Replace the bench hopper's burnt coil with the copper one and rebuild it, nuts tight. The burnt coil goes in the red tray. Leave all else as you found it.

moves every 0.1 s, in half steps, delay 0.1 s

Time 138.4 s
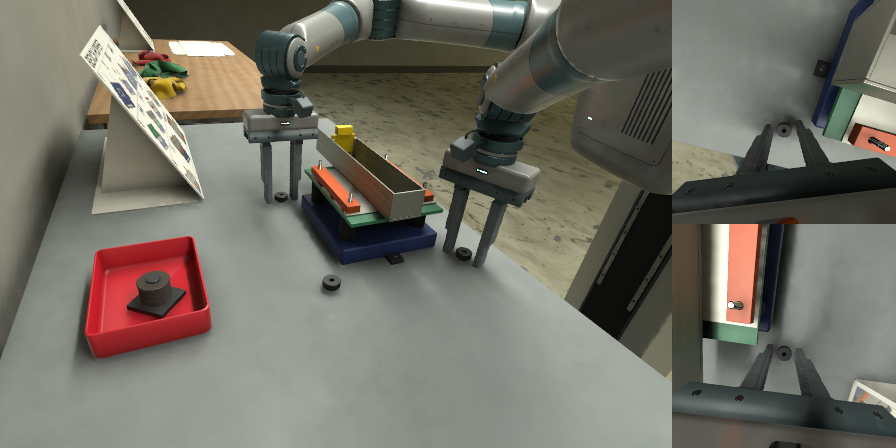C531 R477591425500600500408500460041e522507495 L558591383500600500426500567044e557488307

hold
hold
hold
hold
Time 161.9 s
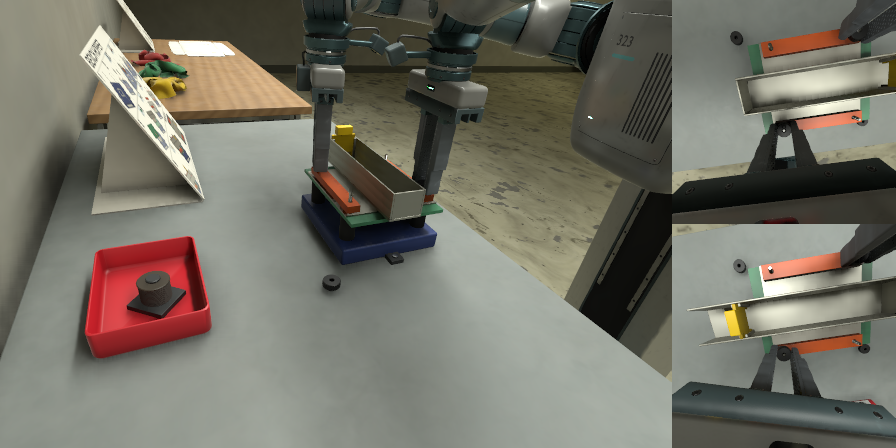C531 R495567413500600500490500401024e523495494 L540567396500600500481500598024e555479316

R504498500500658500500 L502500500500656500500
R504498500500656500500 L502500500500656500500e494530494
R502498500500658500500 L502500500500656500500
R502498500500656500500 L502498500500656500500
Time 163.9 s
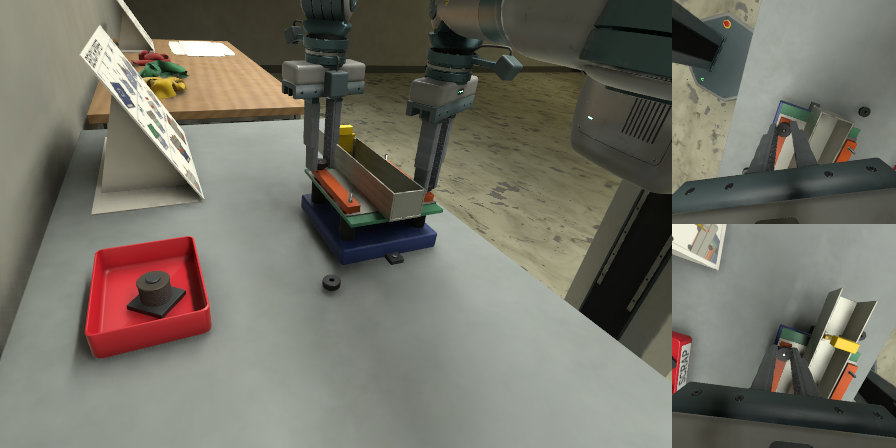C531 R496567413500600500589500546024e526479490 L540567396500600500429500429027e552497313

R502498500500404500500e496516500 L502498500500406500500
R502498500500366500500 L502498500500366500500e502484502
R502498502500350502500 L502498500500350500500
R502498500500346502500 L502498500500346500500
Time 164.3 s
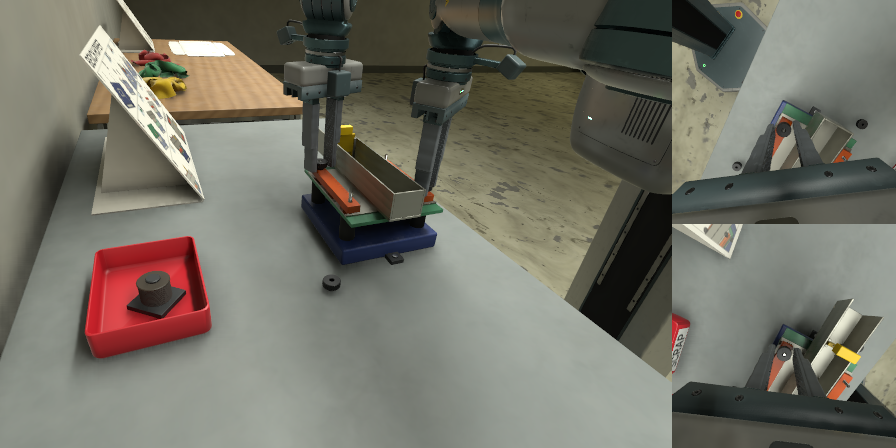C531 R496567413500600500558500581033e525482491 L540567396500600500469500405033e552495313

R502498500500344500500 L502498502500344500500e500484506
R502498500500342500500 L502498500500344500500
R502500500500342500500 L502500500500344500500e502480502
R502498500500344500500 L502498500500344500500
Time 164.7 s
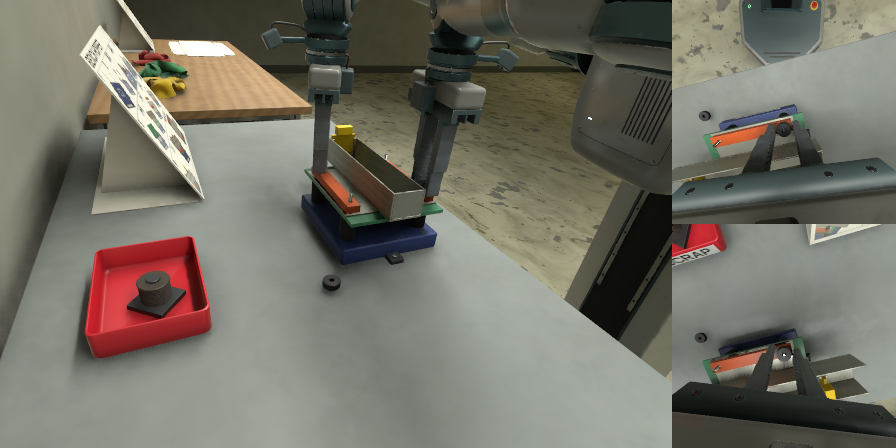C531 R496567413500600500477500597033e524486492 L540567396500600500550500414033e553492313

R502498500500344500500 L502498500500344500500
R502498500500344500500e496522500 L502498500500342500500e502478504
R502498500500344500500 L502498500500342500500
R502500500500342500500 L502498500500344500500
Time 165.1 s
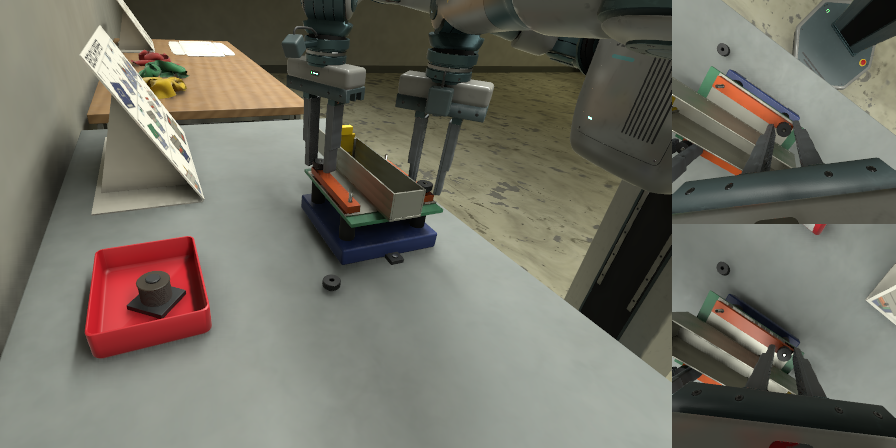C531 R495567413500600500412500547033e524490492 L540567396500600500598500481033e553488314

R504498502500342500500 L502498500500344500500e504476502
R502498500500342500500 L502498500502344500500
R502498500500344500500 L502498500502344500500
R502498500500344500500e498516498 L502498500500344500500e504474504
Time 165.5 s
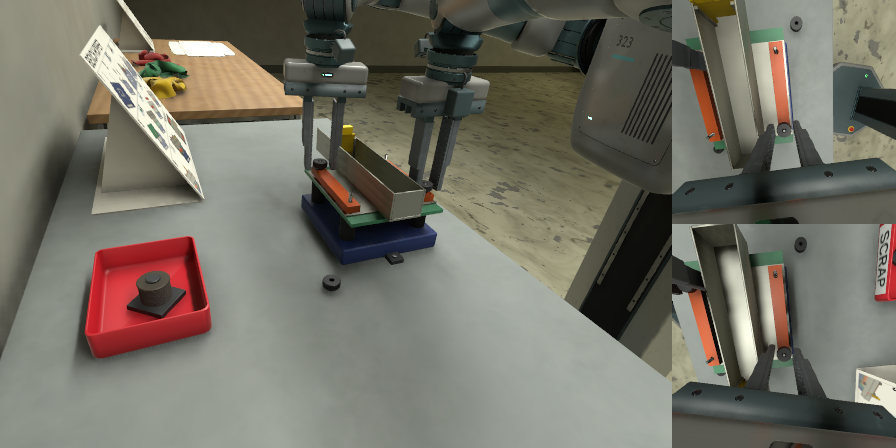C531 R496567413500600500407500464033e523493493 L540567396500600500579500562033e554484314

R502498500500344500500 L502498500500344500500
R502498500500344500500 L502498500500344500500
R502498500500342500500 L502498502502342500500e504476508
R502498500500342500500 L504498500502342500500
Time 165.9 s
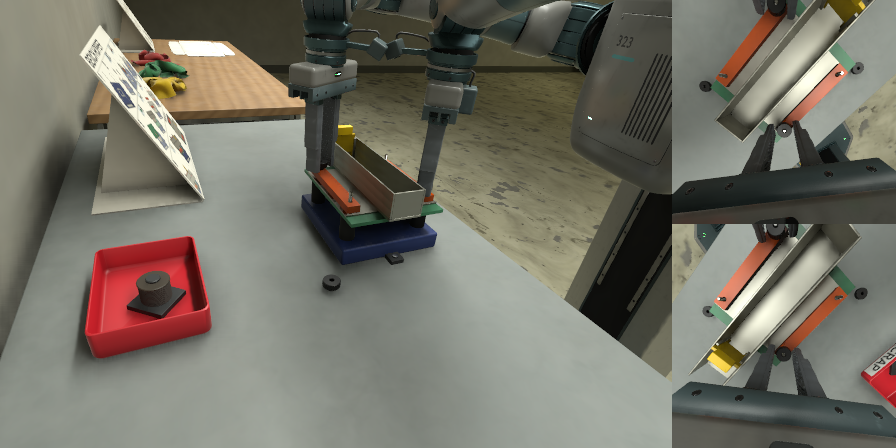C531 R496567413500600500466500406033e523495494 L540567396500600500506500600033e554480315

R502498500500342500500 L502498500502344500500
R502498500500344500500 L502498500500344500500e506470510
R502498500500344502500e498512496 L502498500500344500500
R502498500500352502500 L502498500500352500500
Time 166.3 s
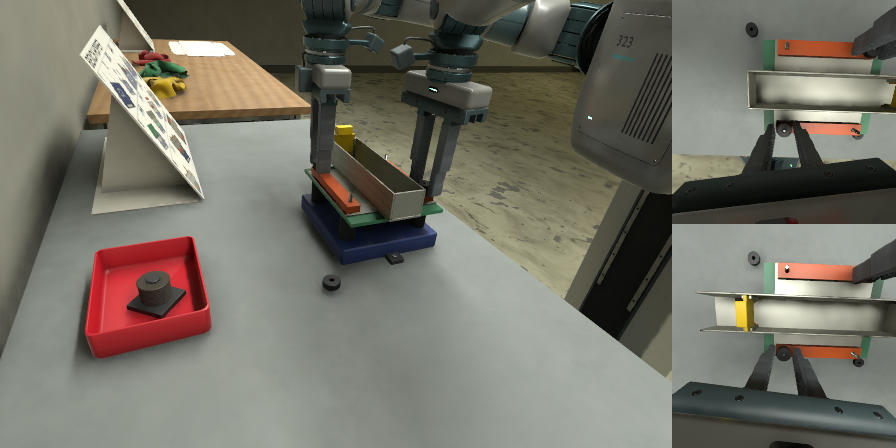C531 R496567413500600500549500413033e522498494 L540567396500600500428500570033e555475317

R502498500500390502500 L502498500500390500500
R502498500500444500481 L502498500500444500481
R502500500500520500500 L502498500502520500500
R502498500500584500500 L502498500502584500500e496522492
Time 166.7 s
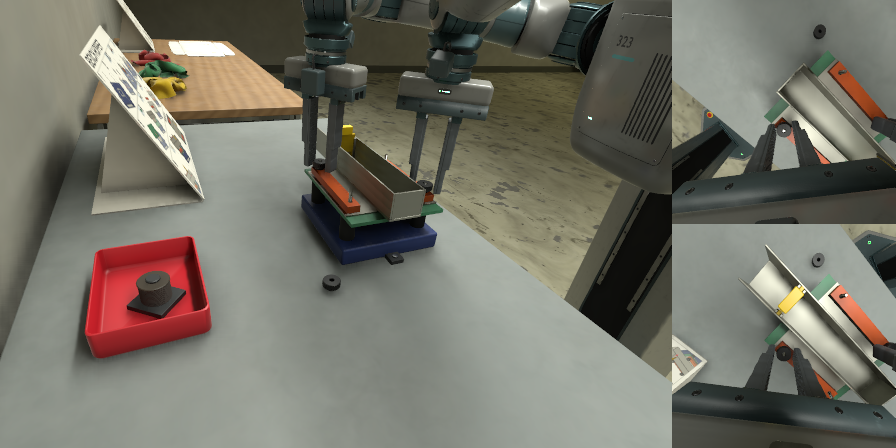C531 R496567413500600500587500451033e522498494 L540567396500600499402500522025e556472318

R502498500500628500500 L502498500500626500500
R502498500500646500500e500488492 L502498500500646500500
R504498500500652500500 L502498500500652500500
R504498500500654500500 L502498500500654500500
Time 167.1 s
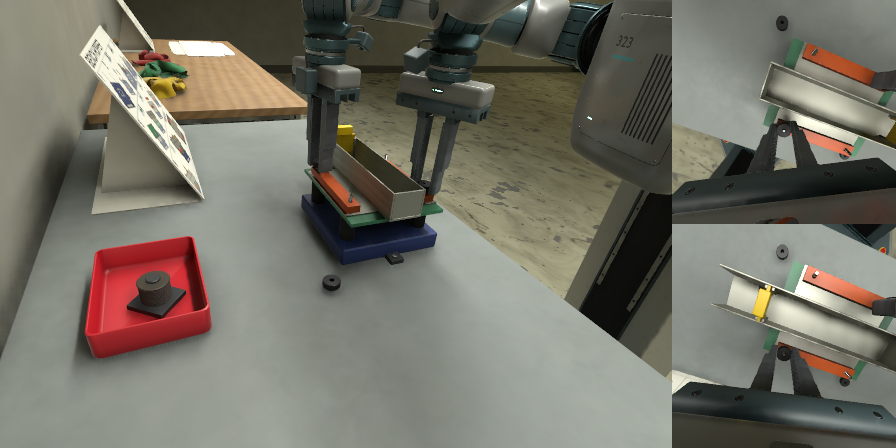C531 R495567413500600500540500408024e523497494 L540567396500600500435500576024e555477316

R504498500500654500500 L502498500500654500500e494532490
R504498500500654500500e502484496 L502498500500654500500
R504498500500654500500 L502498500500654500500
R504498500500654500500 L502498500500654500500
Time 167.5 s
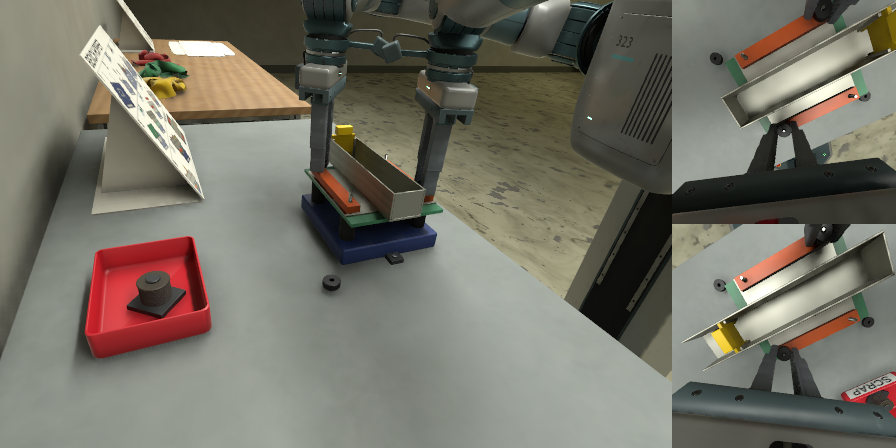C531 R495567413500600500459500409024e523494493 L540567396500600500513500599024e554481315

R504498500500656500500 L502498500500656500500
R504498500500656500500 L502498500500656500500e494528498
R504498498500656500500 L502498500500654500500
R504498498500654500500e502484492 L502498500500654500500
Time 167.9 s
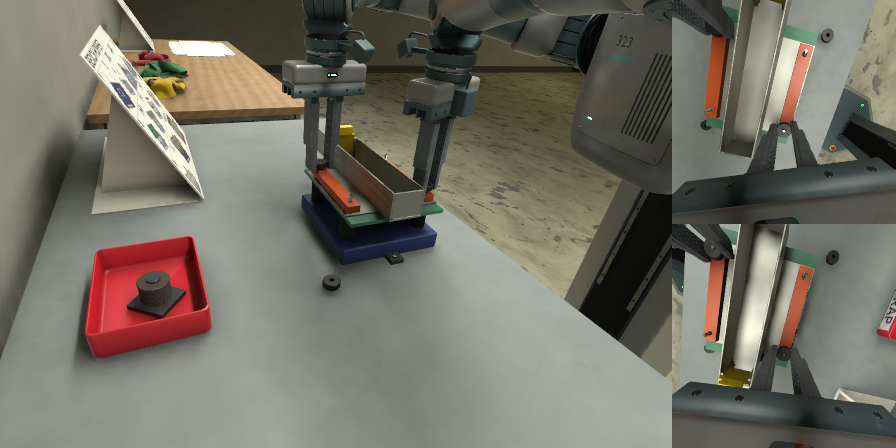C531 R495567413500600500404500471024e523492493 L540567396500600500583500556024e553486314

R502498498498654500500 L502498500500654500500
R502498498498654500500 L502498500500654500500e496524496
R502498498498656500500 L502498500500654500500
R502498498498656500500e504480494 L502498500500654500500
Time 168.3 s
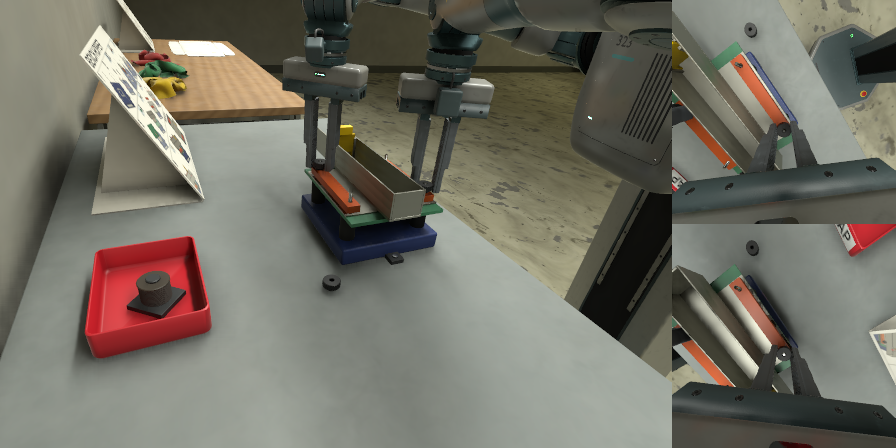C531 R496568413500600501414500552024e524489492 L540567396500600500597500476024e553490314

R502498498498656500500 L502498500500656500500
R502498498500654500500 L502498500500656500500e498522494
R502498500500654500500 L502498500500656500500
R502498500500656500500 L502498500500656500500
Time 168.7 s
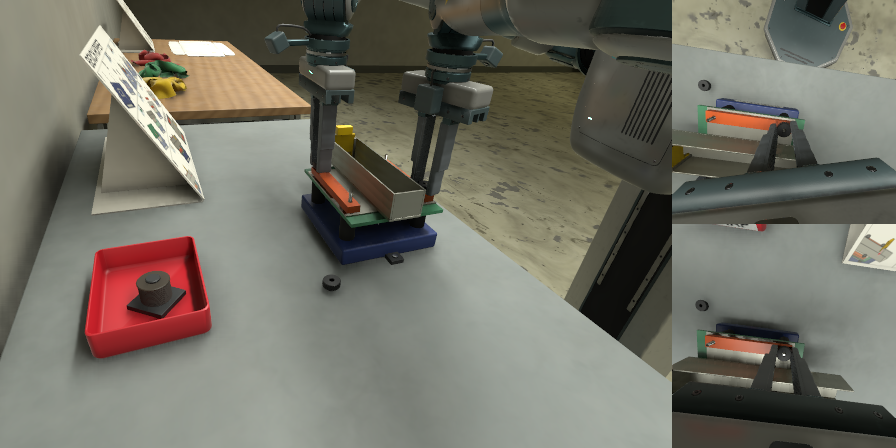C531 R496568413500600500481500598024e524485492 L540567396500600500547500412024e552493313

R502498500500656500500 L502498500500656500500e498520496
R502498500500656500500 L502498500500656500500
R502498500500656500500e505474486 L502498500500656500500
R502498500500650500500 L502498500500652500500
